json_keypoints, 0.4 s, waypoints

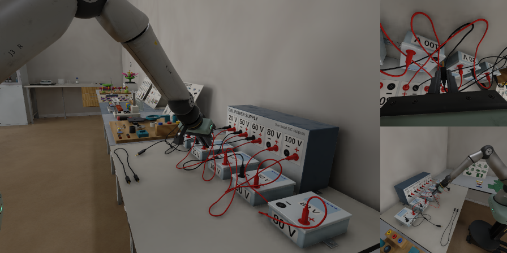R 734 109 113, 65 23 -73, -39 92 -5, 13. Base. Camera 236 -508 375, 55 80 -25, 83 -56 3
{"arm": {"points": [656.7, 80.9, 200.4, 740.5, 93.6, 113.9, 727.7, 123.6, 112.2]}, "base": [0.0, 0.0, 0.000]}

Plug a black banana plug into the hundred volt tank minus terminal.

{"arm": {"points": [666.2, 60.5, 174.7, 760.8, 83.2, 103.6, 753.7, 101.9, 103.1]}}
